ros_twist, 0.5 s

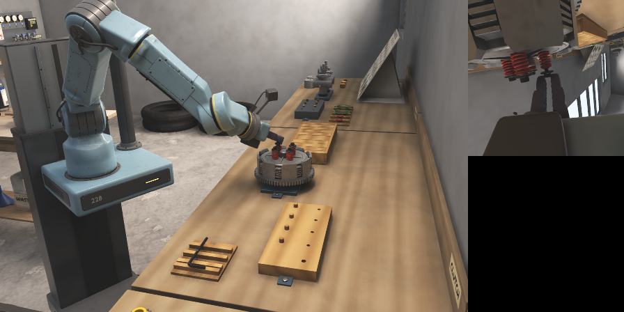R 575 291 117, 11 86 -49, -99 12 0, 8. Base. Camera 1305 -438 460, -73 59 -35, 64 77 -5

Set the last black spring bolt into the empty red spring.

twist: {linear: {x: 0.001, y: 0.000, z: 0.008}, angular: {x: -0.03, y: 0.00, z: 0.02}}
gripper: {position: 0.023}
cmd_vel: {linear: {x: 0.000, y: 0.000}, angular: {z: 0.000}}
